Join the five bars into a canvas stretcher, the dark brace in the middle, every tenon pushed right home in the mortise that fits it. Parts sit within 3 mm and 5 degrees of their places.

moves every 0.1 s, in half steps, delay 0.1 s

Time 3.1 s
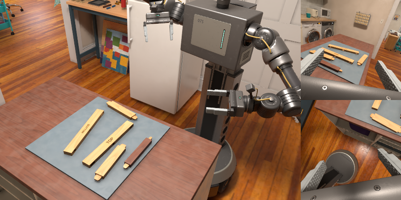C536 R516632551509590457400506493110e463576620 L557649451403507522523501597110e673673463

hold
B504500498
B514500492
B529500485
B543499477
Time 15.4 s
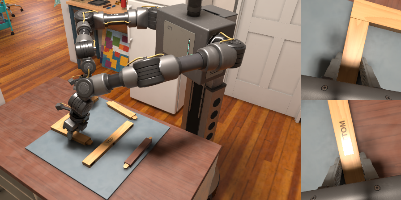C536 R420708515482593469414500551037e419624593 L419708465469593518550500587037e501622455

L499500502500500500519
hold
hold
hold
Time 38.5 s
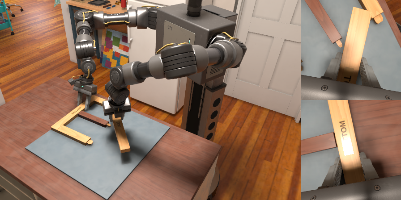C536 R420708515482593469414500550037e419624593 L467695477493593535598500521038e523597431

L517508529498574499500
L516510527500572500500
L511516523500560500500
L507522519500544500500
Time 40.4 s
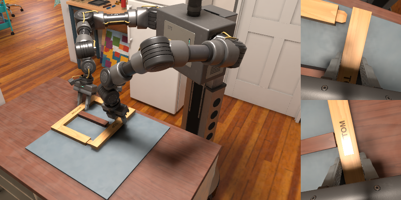C536 R420708515482593469414500550037e419624593 L470707487518594530587500450038e507601448

L489502506
L491500508
L488500508499498502500
L488500508
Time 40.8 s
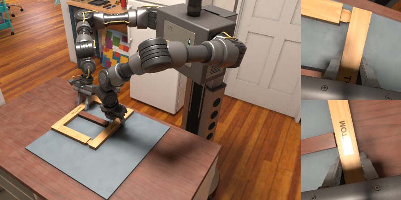C536 R420708515482593469414500550037e419624593 L468708488518594530587500450038e506603450

L485500508
L482500508
L484500510
L486500509
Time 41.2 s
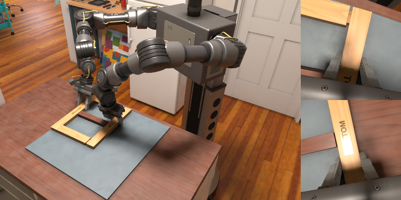C536 R420708515482593469414500550037e419624593 L465708490518594531587500451038e504604453

hold
hold
hold
R508500494 L492500503
R511500494 L489500506
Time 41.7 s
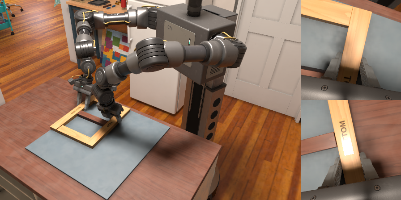C536 R419708515481593469414499551037e419624593 L464708491518594530587499451038e504604454

R515500492 L485500508
R518500489 L481500510
R520500486 L479498511
R522500484 L478498513
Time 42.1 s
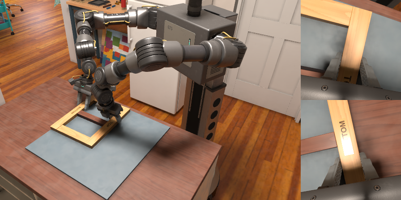C536 R419708515480593470414498551038e419624592 L464708491519594529587498450038e503604455

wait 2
R520500486 L482498511
R518500489 L486498509
R512500492 L492498506
R507500495 L497498503
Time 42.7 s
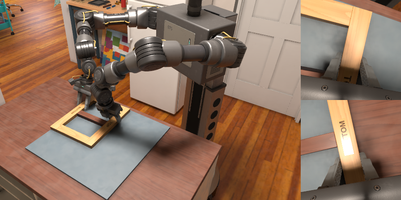C536 R419708515480593470414498551037e419624592 L464708491520594529586497450038e502604456

R503500497 L502498501
R498500499 L503498500
R497500500 L503500497
hold
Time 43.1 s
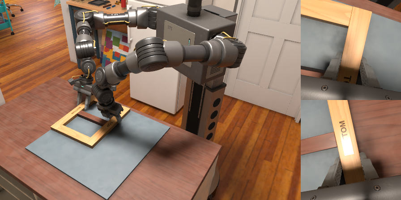C536 R419708515481593470413499550037e419624593 L464708491518594530587499450038e503604455

hold
R500500500500500500500 L500500500
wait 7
R500500500500500500518 L500500500500500500518
hold
hold
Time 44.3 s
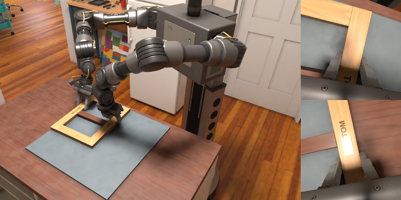C536 R419708515482593469413499550037e419624593 L464708491518594530587499451038e503604455

hold
hold
R502492504 L500492497
R502482507 L499482492
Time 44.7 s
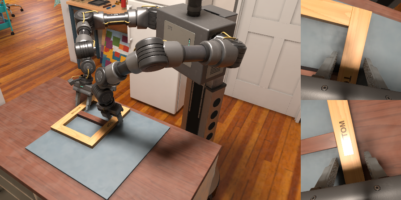C536 R419709515482593469413499550055e419624593 L464708491518594530587499451056e503604454

R505464512498500499500 L496464486
R508446521498500499524 L496446480500500500524
R501434535 L509432471
R486432549 L533430462
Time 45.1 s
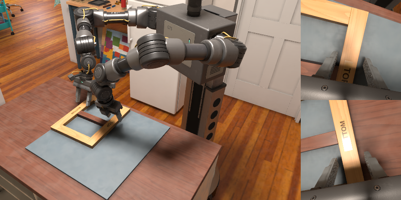C536 R420702518482593469413500550055e419620596 L463702488518594530587499451056e505599453

R470436564 L558434452
R458440578 L576440444
R454450580 L581452444
R457462574 L576464450
